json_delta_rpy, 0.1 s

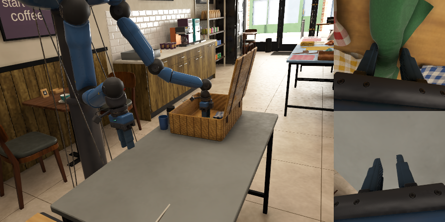R 316 -396 1011, 13 -5 -99, -85 50 -14, 29. L 525 326 826, 0 0 -100, 25 97 0, 44. Base. Camera 714 -1187 1451, -26 90 -34, 96 25 -7

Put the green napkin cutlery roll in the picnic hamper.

{}
